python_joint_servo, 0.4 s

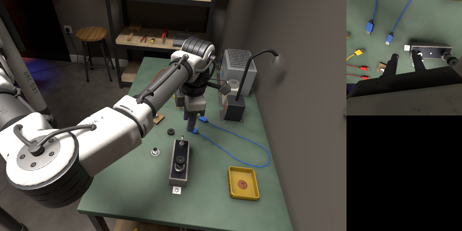R joints 28 89 -83 105 91 -97 -132, 690 205 960, 1 0 -100, 49 -87 0, 38. Torso joints 659. Base. Camera 782 -235 1408, -22 69 -69, 94 35 4
arm.servo_j([0.481, 1.561, -1.450, 1.829, 1.584, -1.688, -2.308])
arm.gripper.move(0.038)
torso.move(0.659)
base.move(0.000, 0.000, 0.000)

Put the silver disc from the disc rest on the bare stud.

arm.servo_j([0.418, 1.539, -1.460, 2.040, 1.587, -1.680, -2.174])
